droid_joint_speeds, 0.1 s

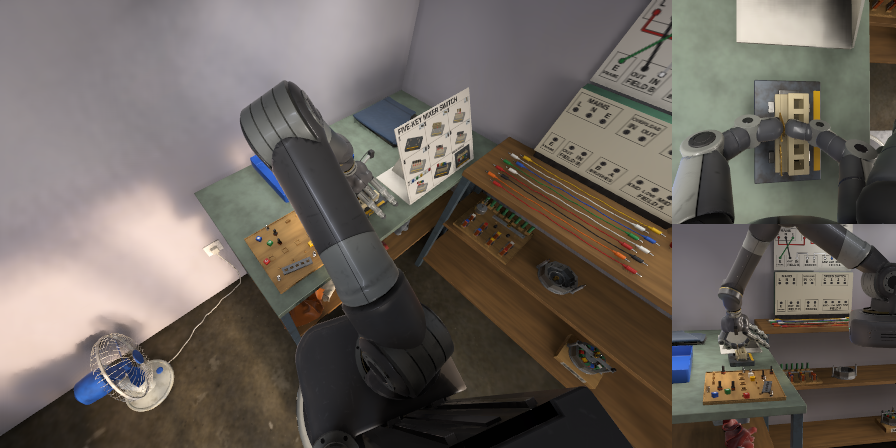R joints -23 50 -37 104 -9 31 151, 626 -188 60, 7 -47 -88, -95 -31 9, 1, tips 0 -14 158, 30 125 157, 0 11 160, -30 125 157. Torso joints 770. Camera 20 134 829, 54 -18 -82, -31 -95 0

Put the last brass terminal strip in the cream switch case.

[0.15, -0.05, 0.12, -0.07, 0.00, 0.13, -0.16, 1.00, 0.000, 0.015, 0.000, 0.000, 0.000, 0.000, 0.000, 0.000, 0.000, 0.000, 0.000, 0.000, 0.000]
